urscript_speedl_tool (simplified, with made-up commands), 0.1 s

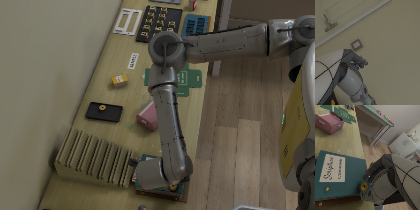R 61 1115 631, 0 100 -1, 68 1 73, 28, tips 15 29 134, 26 73 136, 7 73 136, -11 43 71. L -66 806 350, -67 -12 73, 73 2 68, 104, tips 9 10 133, 25 -112 135, 6 -113 135, -11 -113 131. Base. Camera 1176, 1 76 65, 100 -1 0

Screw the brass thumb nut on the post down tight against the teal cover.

right: speedl(in_tool([0.000, 0.002, 0.014, -0.01, 0.00, -1.95]), a=5)
right: rq_move(187)
right: set_thumb([0.000, 0.000, 0.000])
right: set_index([0.000, 0.000, 0.000])
right: set_middle([0.000, 0.000, 0.000])
right: set_ring([0.000, 0.000, 0.000])
left: speedl(in_tool([0.000, 0.000, 0.000, 0.00, 0.00, 0.00]), a=5)
left: rq_move(0)
left: set_thumb([0.000, 0.000, 0.000])
left: set_index([0.000, 0.000, 0.000])
left: set_middle([0.000, 0.000, 0.000])
left: set_ring([0.000, 0.000, 0.000])
set_base([0.000, 0.000, 0.00])
